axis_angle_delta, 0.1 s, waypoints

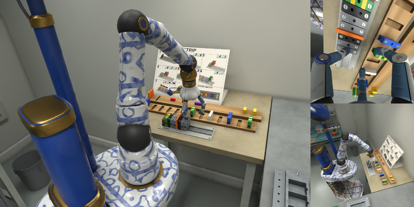R 448 82 72, 7 0 -100, 98 17 7, 69, tips 0 -42 147, 37 21 147, -36 21 146. Base. Camera -259 -495 675, 56 65 -51, 72 -68 -9

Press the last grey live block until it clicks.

position: 0.0 0.1 -1.6; rotation: -0.64 -0.76 -0.13 0.5; gripper: 6.9; thumb: 0.0 -0.1 0.0; index: 0.0 0.0 0.0; middle: 0.0 0.0 0.0
base: 0.0 0.0 0.0
